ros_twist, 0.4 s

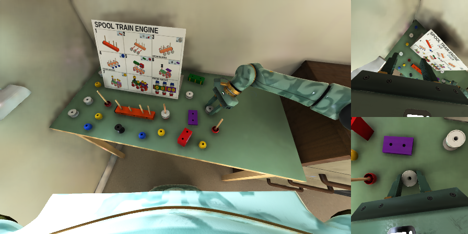R 512 -172 17, -13 48 -87, 97 25 0, 37. L 634 431 493, 30 5 -95, 27 -96 3, 58. Base. Camera 191 -1 489, 51 -1 -86, -1 -100 0

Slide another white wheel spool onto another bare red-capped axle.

right_twist: {linear: {x: -0.013, y: -0.007, z: 0.032}, angular: {x: -0.02, y: 0.00, z: 0.02}}
right_gripper: {position: 0.027}
left_twist: {linear: {x: 0.000, y: 0.000, z: 0.000}, angular: {x: 0.00, y: 0.00, z: 0.00}}
left_gripper: {position: 0.058}
cmd_vel: {linear: {x: 0.000, y: 0.000}, angular: {z: 0.000}}
